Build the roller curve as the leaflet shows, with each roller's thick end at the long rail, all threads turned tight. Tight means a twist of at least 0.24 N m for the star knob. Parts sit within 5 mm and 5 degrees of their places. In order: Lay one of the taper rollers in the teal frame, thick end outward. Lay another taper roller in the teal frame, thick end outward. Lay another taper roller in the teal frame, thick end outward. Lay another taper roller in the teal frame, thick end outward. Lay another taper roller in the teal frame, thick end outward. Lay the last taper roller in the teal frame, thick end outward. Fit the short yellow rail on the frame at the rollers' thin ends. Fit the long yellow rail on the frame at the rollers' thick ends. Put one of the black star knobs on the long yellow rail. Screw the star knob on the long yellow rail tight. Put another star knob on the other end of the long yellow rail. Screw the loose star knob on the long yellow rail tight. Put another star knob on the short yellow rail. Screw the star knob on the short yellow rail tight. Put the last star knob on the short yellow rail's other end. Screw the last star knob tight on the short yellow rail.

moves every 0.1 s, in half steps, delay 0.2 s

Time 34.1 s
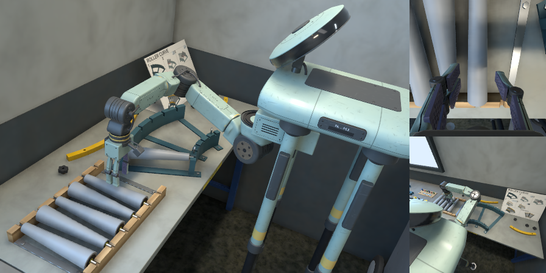C532 R459700486500600500540500592057e501642566

hold
hold
R500508500
R500516500
R502532501
R502544501
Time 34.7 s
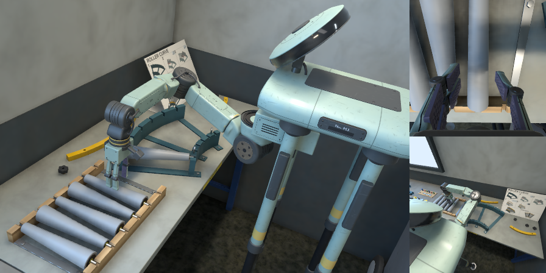C532 R459702486500600500540500592056e501643566

R502552501
R500552500
R500540500
R500526500
hold
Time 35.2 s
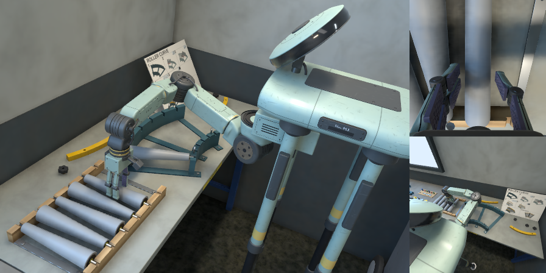C532 R459714486500600500540500592057e500649567

R500504500
hold
R500500500500502500476
hold
hold
hold
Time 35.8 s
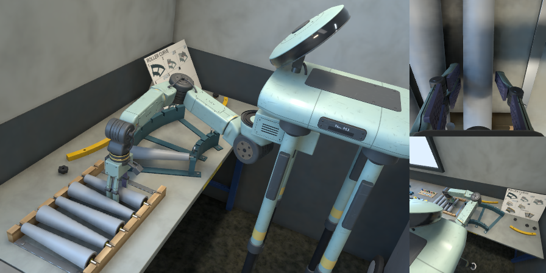C532 R459715486500600500541500591055e499649567

hold
hold
hold
hold
hold
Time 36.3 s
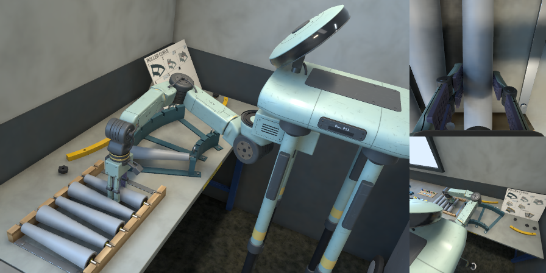C532 R459715486500600500541500591043e499649567

hold
R500482500
R500460500
R500424500
R501396502500502500500
R504386514500514500500
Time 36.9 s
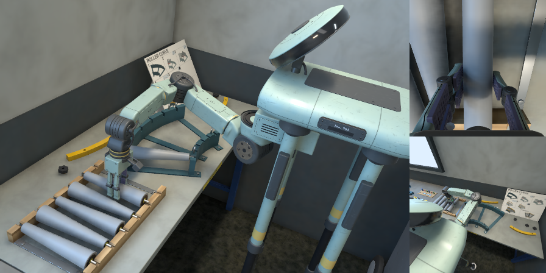C532 R459705486500600500541500591043e500646567

R509394527501532498500
R519424551501560498500e535478531
R526454570501584498500e548488549
R532482586501602498500
R531492588501606496500e566494560
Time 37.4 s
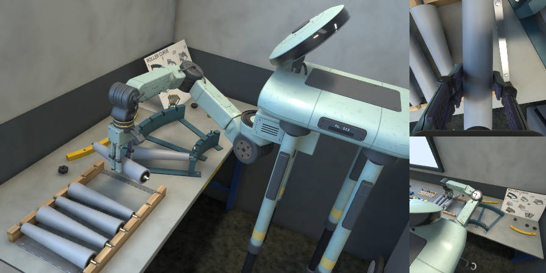C532 R463686498500600499578500562043e509637573

R535498591501608496500e568504561
R533500590503606497500
R533498590503608497500e575502552
R533496588503606497500e574504546
R532498592503608497500
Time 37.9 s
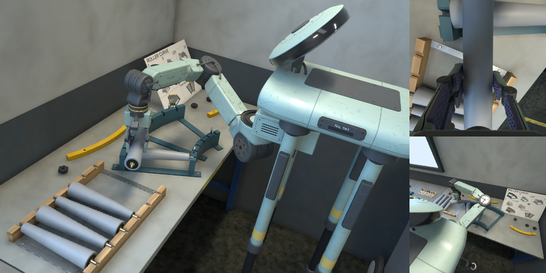C532 R472685521502600499596498471043e528635587

R533498590503606497500e579500535
R533496588503606497500e578504533
R533500590505610497500e585492524
R532506586505604497500e578496520
R531516582505598497500e569514522
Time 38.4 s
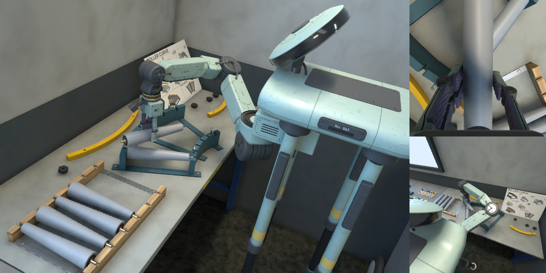C532 R479686542504600499541497409043e549635596

R523542565503576497500
R515564544503552497500
R507562521502526499500
R502544507
R502522501
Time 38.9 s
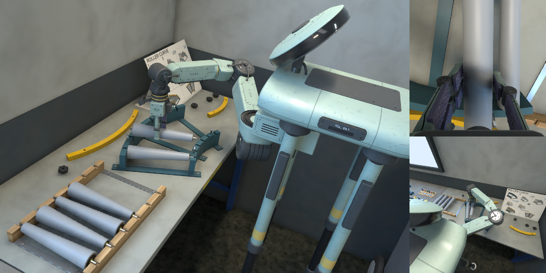C532 R484697556506600499482500402043e560639600

hold
hold
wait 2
R498500499
R498506499
R500516500
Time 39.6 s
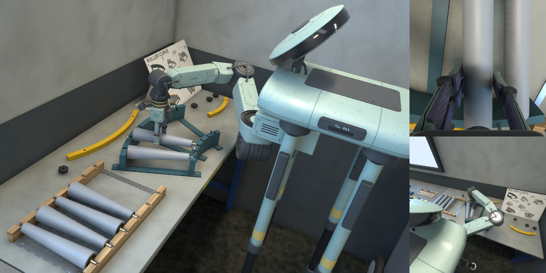C532 R485700556505600499482500402043e560641601

R500522500
R500526500
R500526500
R502520499
R500510500
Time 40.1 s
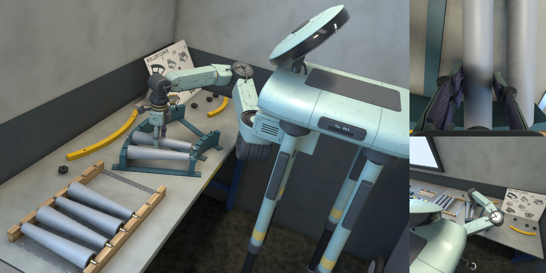C532 R484706556505600499482500402043e560643602

R500502500
hold
hold
R500500500500500500510
R500500500500500500509
hold
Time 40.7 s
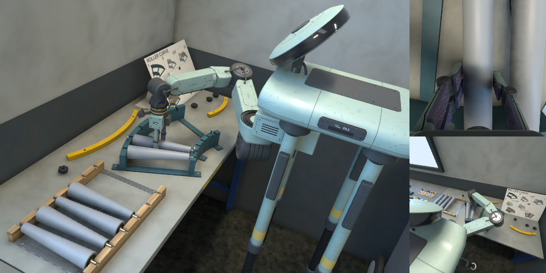C532 R484708556505600499482500402043e560644602

hold
hold
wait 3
R500484500
R501464498500500500504
R499434498
